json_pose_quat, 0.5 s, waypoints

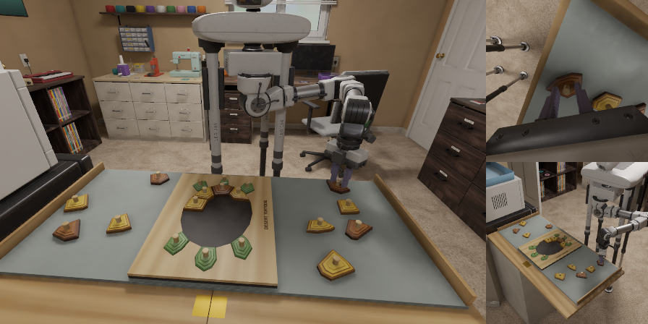R 577 211 41, 0 0 -100, 89 45 0, 29. Base. Camera 1147 -193 449, -86 14 -48, 16 99 1
{"arm": {"position": [0.577, 0.211, 0.041], "rotation": [0.000, 0.524, 0.852, 0.000], "gripper": 0.029}, "base": [0.000, 0.000, 0.000]}

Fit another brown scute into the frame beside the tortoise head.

{"arm": {"position": [0.577, 0.211, 0.043], "gripper": 0.000}}
